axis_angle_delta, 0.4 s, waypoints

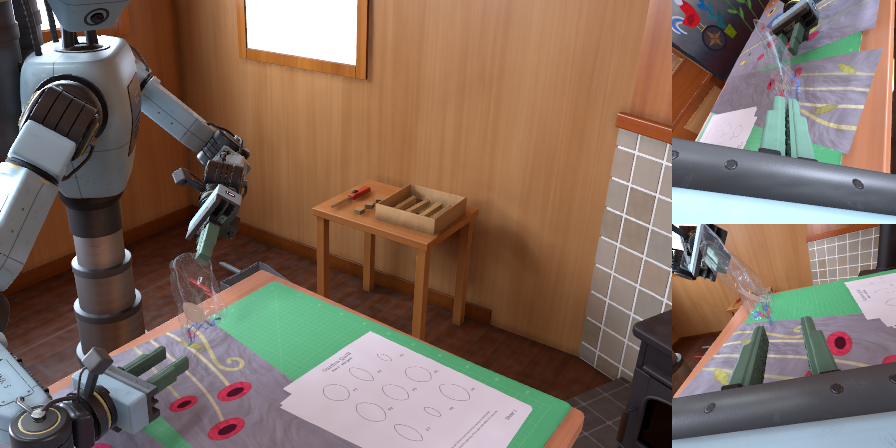R 190 -526 70, 64 76 -3, 76 -64 0, 34. L 236 -308 127, -16 -95 -27, -54 31 -78, 2. Camera 311 -1371 661, 13 90 -42, 99 -13 1

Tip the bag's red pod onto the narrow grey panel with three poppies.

left position: -1.3 0.6 -1.7; rotation: -0.22 -0.94 -0.26 29.9; gripper: 0.0
